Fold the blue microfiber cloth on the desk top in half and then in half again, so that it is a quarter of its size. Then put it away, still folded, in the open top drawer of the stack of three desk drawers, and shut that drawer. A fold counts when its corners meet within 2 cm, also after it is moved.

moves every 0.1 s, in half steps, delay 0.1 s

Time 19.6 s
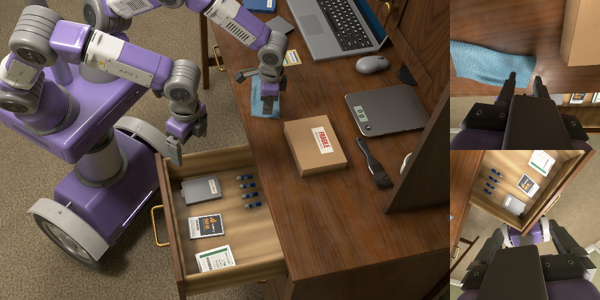C554 R476746431500600500445500416094e405668444 L530780491500600504495504400037e468685509

L504524496502498498500
L500520498
L500516500
L500514500500500500493
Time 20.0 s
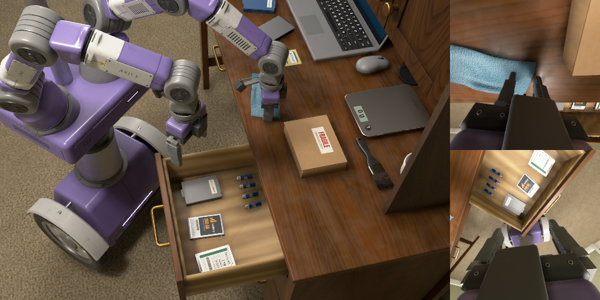C554 R476746431500600500445500416094e405668444 L531784491500600505496505400037e469687508

L500510500
L500506500500500500486
L500506504
L500506508500500500479
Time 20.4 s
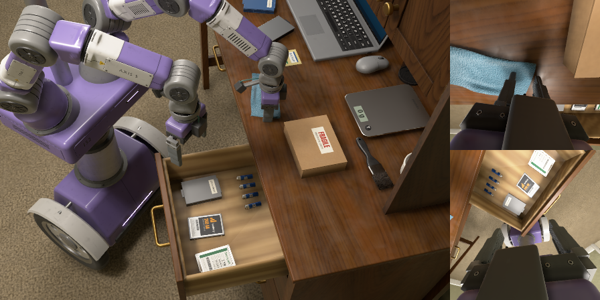C554 R476746431500600500445500416094e405668444 L531785490501600504496504400033e470688508

L500504512
L498506508500500500492
L500506510
L498506510
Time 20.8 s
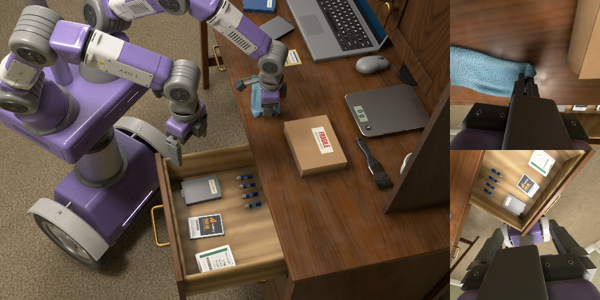C554 R476746431500600500445500416094e405668444 L531785492501600504496504400007e470687509

L498506512
L500506514
L500506512
L500506512
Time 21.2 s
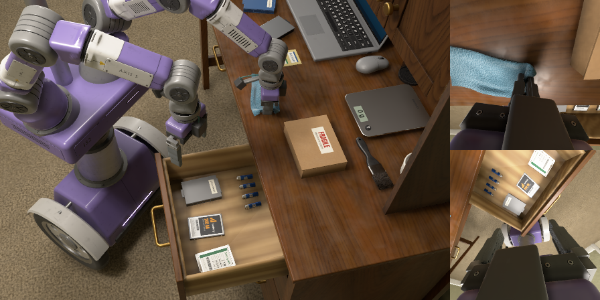C554 R476746431500600500445500416094e405668444 L531785494501600504496504400007e470687510

hold
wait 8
L500500500500500500500
hold
L500502500500500500495
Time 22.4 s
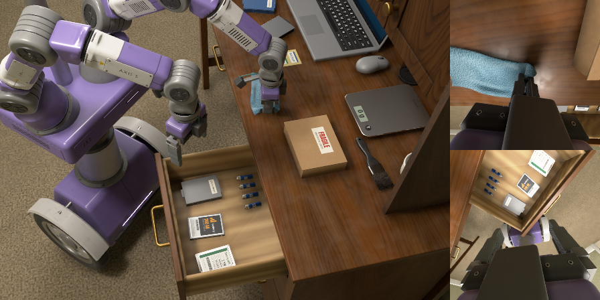C554 R476746431500600500445500416094e405668444 L531785495501600504496504400006e470686510

hold
L500502500500500500503
hold
L500500500500500500495
hold
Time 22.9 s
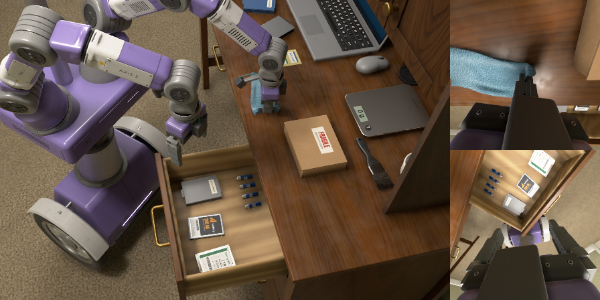C554 R476746431500600500445500416094e405668444 L531785495501600504496504400008e470686510

hold
hold
hold
hold
L500494506490502502500
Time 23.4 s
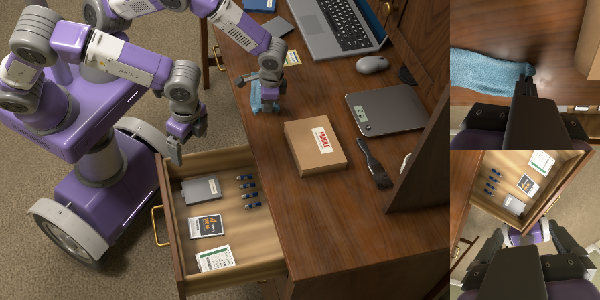C554 R476746431500600500445500416094e405668444 L531785495501600504496504400003e470686510

L500486514478502504500
L500480522464500505500
L501476524454500503500
L501476530450500503500
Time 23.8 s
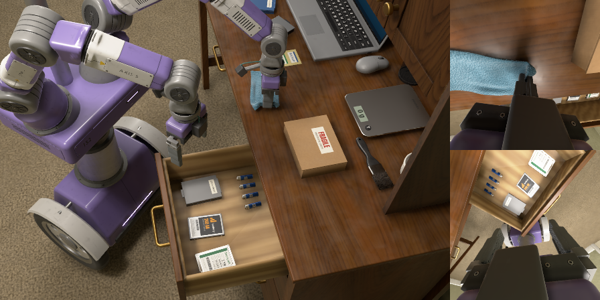C554 R476746431500600500445500416094e405668444 L531782498498599485495485401003e472683520

L501478536448500503500
L503482542448500503500
L503484548450500503500
L503490554452500503500
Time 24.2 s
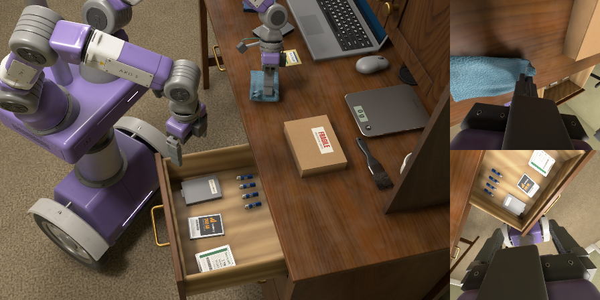C554 R476746431500600500445500416094e405668444 L532777508496584446496446416003e476681548

L503496560458500501500
L503504558472500501500
L503512552484500500500
L503514540
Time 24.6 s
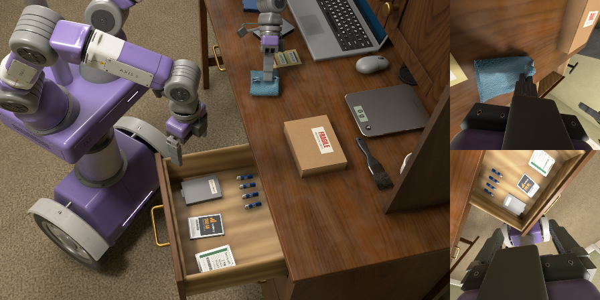C554 R476746431500600500445500416094e405668444 L532778520496570429496429430003e478687560

L501514532
L500508518
hold
hold
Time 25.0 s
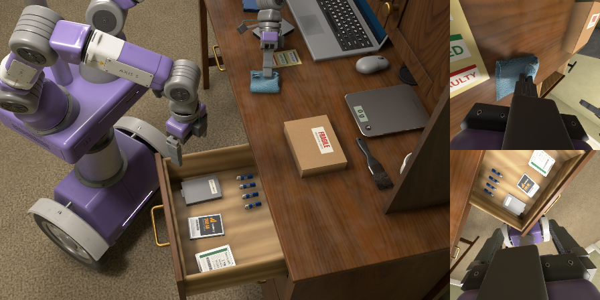C554 R476746431500600500445500416094e405668444 L533779524496570428496428430003e479689562

hold
L498502510
L498502522
L499502528500498500500
L499504526
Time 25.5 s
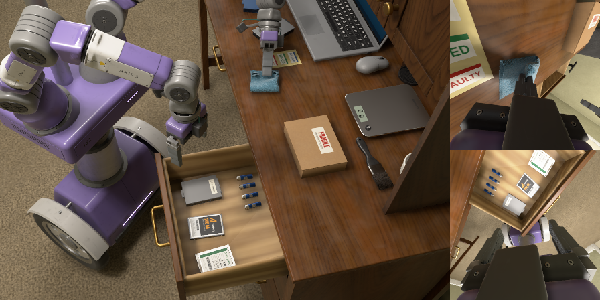C554 R476746431500600500445500416094e405668444 L532780527496570429497429430003e479689563

L498504522
L498502518500500500517
hold
hold
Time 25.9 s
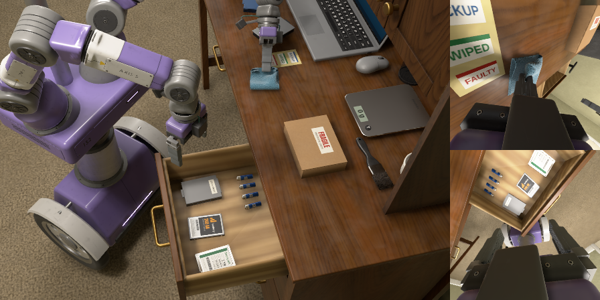C554 R476746431500600500445500416094e405668444 L532780532497570429497429430003e479690565

hold
hold
hold
L500498502
L500490512
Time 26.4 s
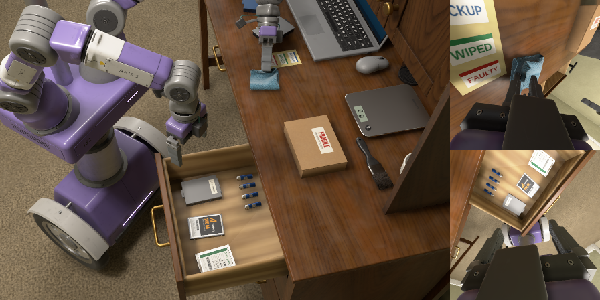C554 R476746431500600500445500416094e405668444 L532780532496570429497429430020e479690565

L502480522
L501470524502500500500
L500468520508500500494
L498478502526500499500
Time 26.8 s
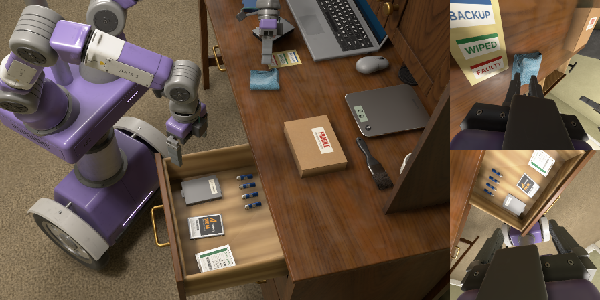C554 R476746431500600500445500416094e405668444 L532775536497572430497430428020e476687565

L498488486544500499489
L497494474554500499500
L497496468558500497487
L497494466558502497500
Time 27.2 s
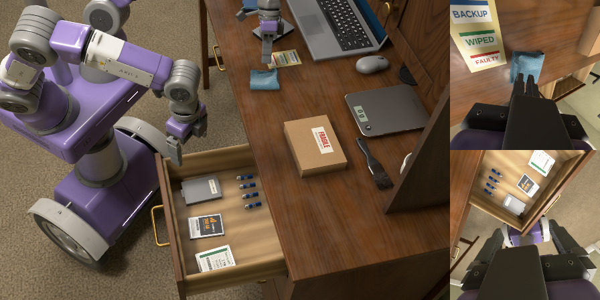C554 R476746431500600500445500416094e405668444 L532773533497590456497456410003e472679557

L497492468556502497495e482478408
L497494474548500497500e486488416
L498494478536500499500
L500494488522500500500
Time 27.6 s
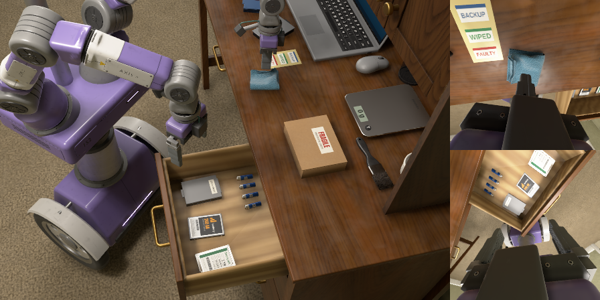C554 R476746431500600500445500416094e405668444 L531771526499600494496494400000e468674537

L500498492512500500500
L500500496506500500500
L500500498
hold
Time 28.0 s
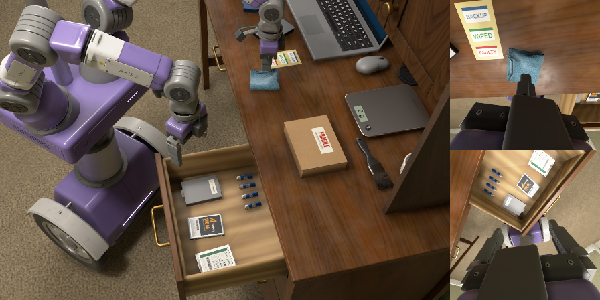C554 R476746431500600500445500416094e405668444 L531771525499600500495500400000e468674534

hold
L500502500
L498508500
L496516502502498502500e508506514
L496524502504498502500e517510524
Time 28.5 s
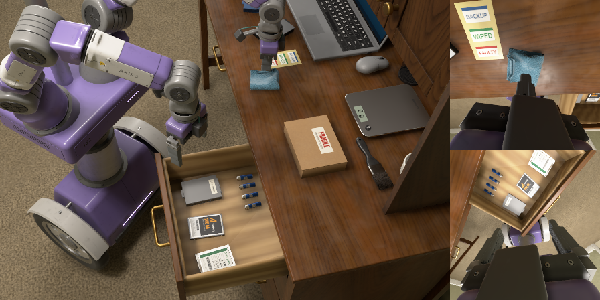C554 R476746431500600500445500416094e405668444 L531772525500600500495500400000e468674534

L500526500504498502500e519514530
L500526498e519514532
L504522498502498498500e515514532
L506514498e511510528
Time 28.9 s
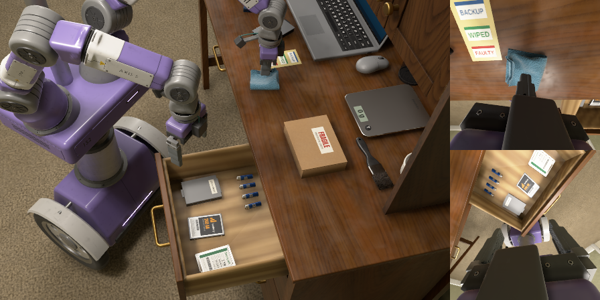C554 R476746431500600500445500416094e405668444 L531778525498600503497503400000e472678541

L504508498500498498500e506508520
Le502502510
L500502498
hold
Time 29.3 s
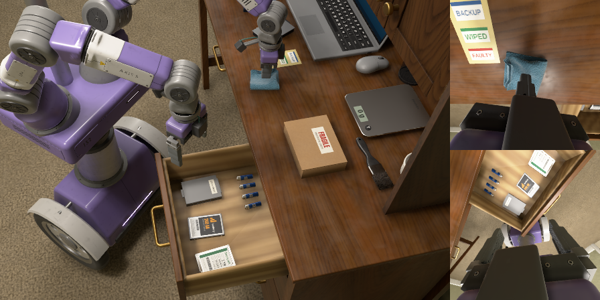C554 R476746431500600500445500416094e405668444 L531779525500600503498503400000e473679544

hold
hold
R494504496502504496497 L502512500500500498500
R488510492504508492489 L502522500
R480518486508512488500 L500526502
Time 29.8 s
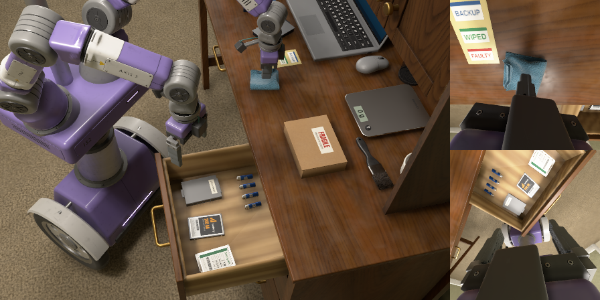C554 R476747431502600501444502417094e403667443 L532781524500600503498503400000e474680543

R472524485510516484478 L498522500500500500512
R464530479514522480500 L494512492500498500500
R461532477515524476479 L488504482500496500524
R459534475515524476500 L479500470500492500500
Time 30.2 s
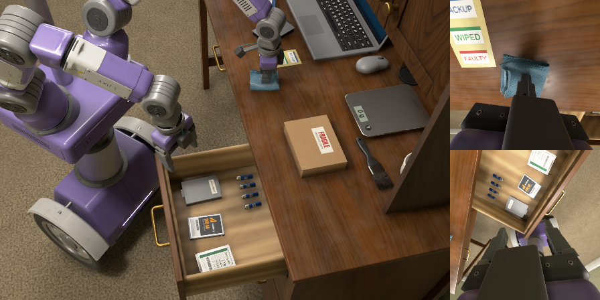C554 R469752427516598508434516426065e392664439 L531784523500600503499503400007e475680542

R459534475513524476490 L471500463500490500522
R459534473513524476500 L467502457500490500500
R459532473515524476490 L467502455500488500512
R461532475515524476500 L467502455500488500500
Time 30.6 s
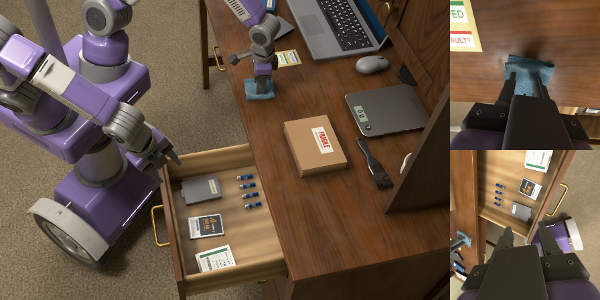C554 R461760421535593514427536442045e381663434 L525784515500600503506503400043e472678538

R461532475515526476490 L465502455500488500500
R461532473515526476500 L465502455500488500500
R459532471513524474489 L467502455500488500500
R459532471513524474500 L467502457500490500500
